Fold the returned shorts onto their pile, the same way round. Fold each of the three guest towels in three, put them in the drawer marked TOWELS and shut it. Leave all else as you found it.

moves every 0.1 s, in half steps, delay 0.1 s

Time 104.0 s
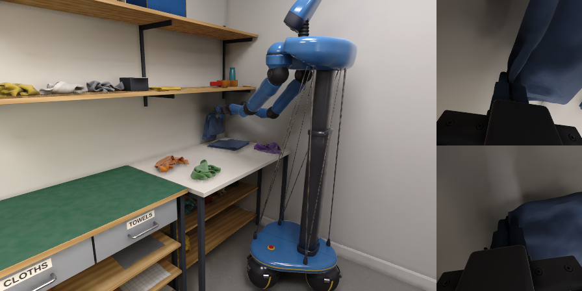C515 R508580843420531552530595491007e606569751 L484580798430531564540592499008e555553686

hold
hold
hold
hold
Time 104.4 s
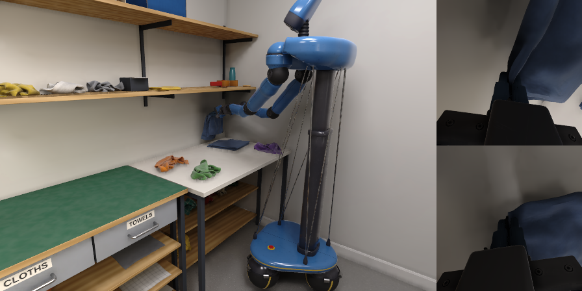C515 R508580843420531552530595491007e606569751 L484580798430531564540592499008e555553686

hold
hold
hold
hold
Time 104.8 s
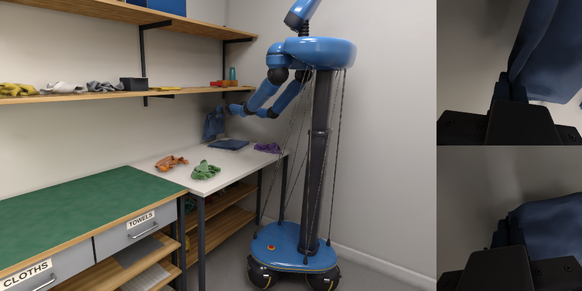C515 R508580843420531552530595491007e606569751 L484580798430531564540592499008e555553686

hold
hold
hold
hold
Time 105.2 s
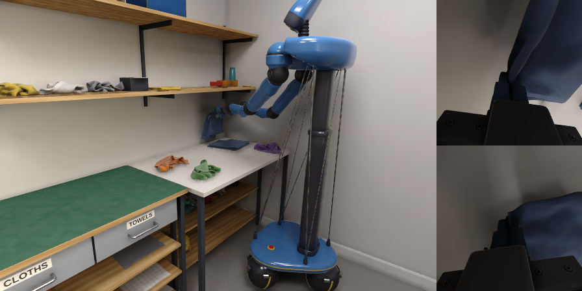C515 R508580843420531552530595491007e606569751 L484580798430531564540592499008e555553686

hold
hold
hold
hold
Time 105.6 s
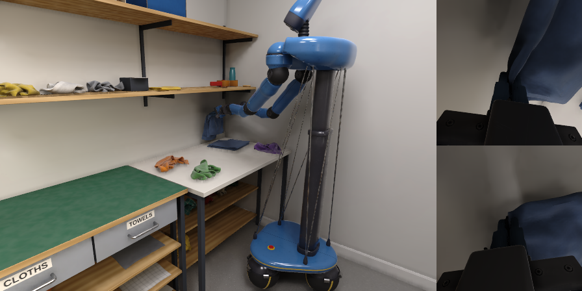C515 R508580843420531552530595491007e606569751 L484580798430531564540592499008e555553686

hold
hold
hold
R502510499 L501508497500500500500
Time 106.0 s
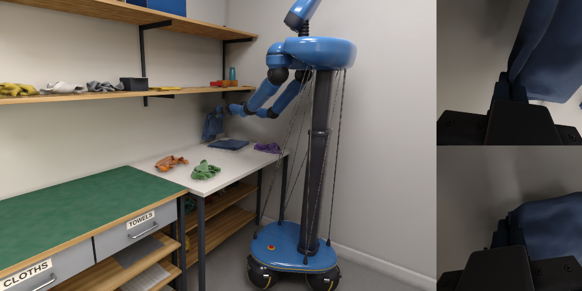C515 R508580843420531552530595491007e606569751 L484580798430531564540592499008e555553686

R502520499497500499500 L501520497499500498500
R502524499498500497500 L501524497498500497500
R502524499497500495500 L503522498498500497500
R510526493497500495500 L513524494496500498500
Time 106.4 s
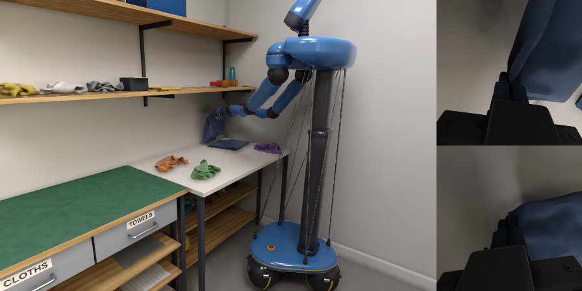C515 R508585843421533551532594489007e606569751 L484584797431534564542591497008e554552686

R520526487498502497500 L521528489496500498500
R526528485498502497500 L526528485498500497500
R526526485497500495500 L526526485497500495500
R526526485497500495500 L526526485495500496500
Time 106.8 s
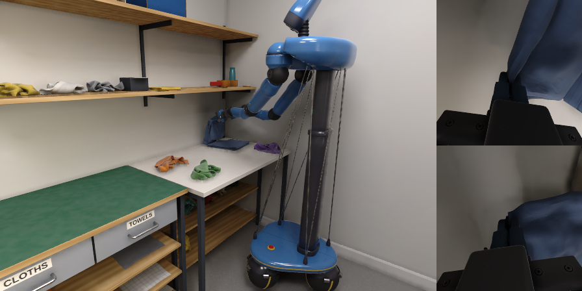C515 R512591840422537551536592487007e608571749 L489591795432538563544589495008e556555685

R526528485497500495500 L525528486495500496500
R528534484496500493500 L528534484495500496500
R531534482496500493500 L531534482495500496500
R535536480496500493500 L535536480494500494500
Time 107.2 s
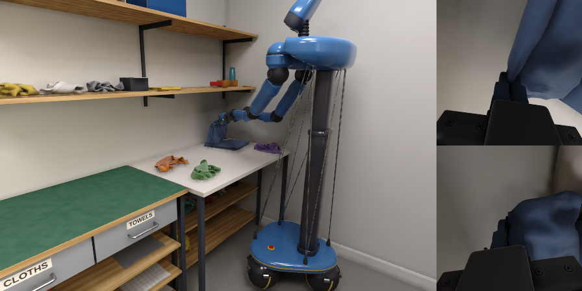C515 R519598837424543550540590484007e612575746 L495598792433543561547588491008e559559682

R536534482496500493500 L535534480495500492500
R534534483496500493500 L535534480495500492500
R534536483494500494500 L534536483494500494500
R533536481493500493500 L534536483494500494500
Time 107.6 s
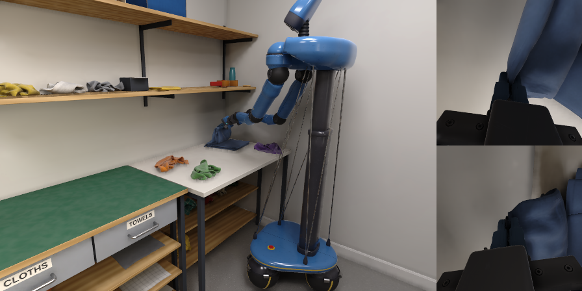C515 R526606833427548548545587481007e617578741 L502606788436549559552584487008e563564678

R533536481495500492500 L533536481493500493500
R533536481496500493500 L533536481493500493500
R534536483496500493500 L534536483494500494500
R534536483495500492500 L533534481494500494500
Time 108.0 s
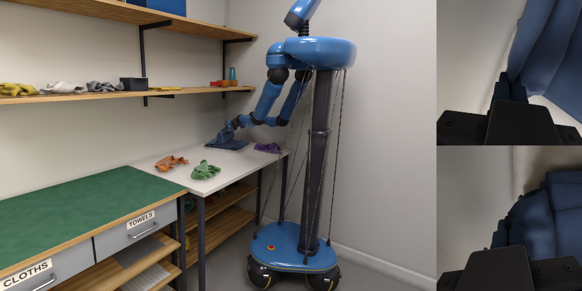C515 R534615829429554546550584477007e621581737 L510614784438555556557581483008e566568675

R533534481495500492500 L535536480493500493500
R535536480493500490500 L536536482493500493500
R536534482493500490500 L536534482493500493500
R536536482495500492500 L535534480493500490500
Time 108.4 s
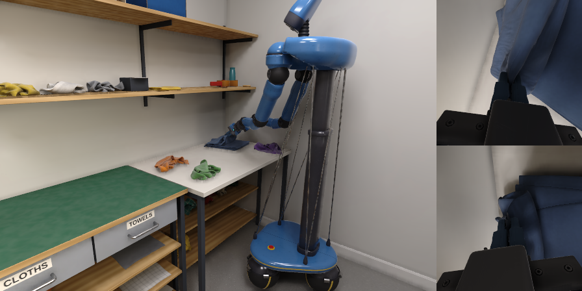C515 R541623825433561543555579474007e625583734 L518623780441561553561577479008e569571672

R534534483495500492500 L536534482493500490500
R535534480495500492500 L534536483493500493500
R536532482495500492500 L533534481493500493500
R534530483495500492500 L533530481493500493500
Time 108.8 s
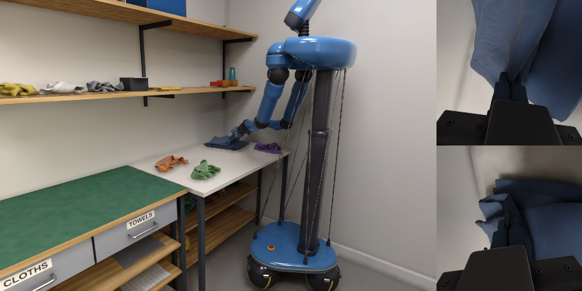C515 R549631821437566541560574471007e628585730 L525630776445567550565572475008e572573670

R530526483495500492500 L532524484494500494500
R528524484496500493500 L530524483494500494500
R530524483496500493500 L528524484494500494500
R530522483496500493500 L529524486496500493500
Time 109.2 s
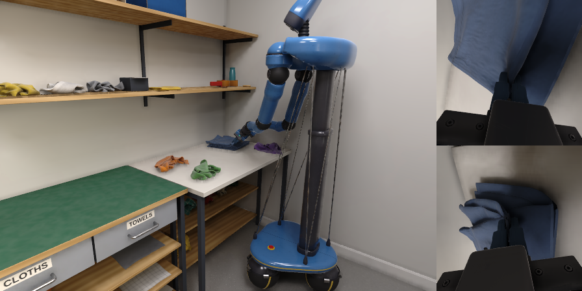C515 R556637818441571538564570468007e631586727 L532636772448572547568568472008e574574668

R528524484496500493500 L528524484496500493500
R521520489 L520520487
hold
R502518499
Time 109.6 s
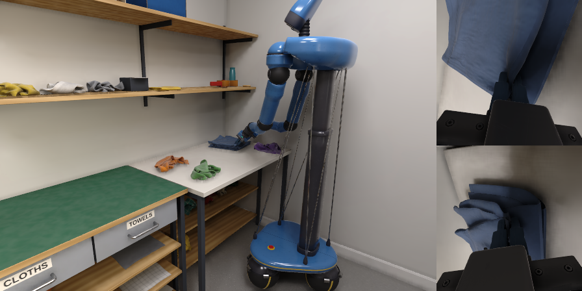C515 R560638815442572538565569468008e633587724 L536638770449573546569567472008e576575667

hold
hold
R503510498 L502512496
R505502497499500498500 L505508497
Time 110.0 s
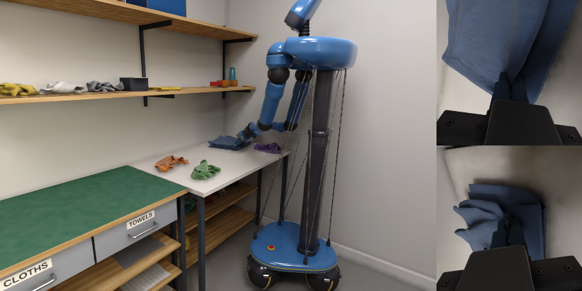C515 R560638815442572538565569467008e633587724 L536638770449573546569566472008e576575666

R507496496500500500500 L505506497498502497500
R507492496500498500500 L507504496
R508492495500498500500 L512502492
R513496494 L515504490
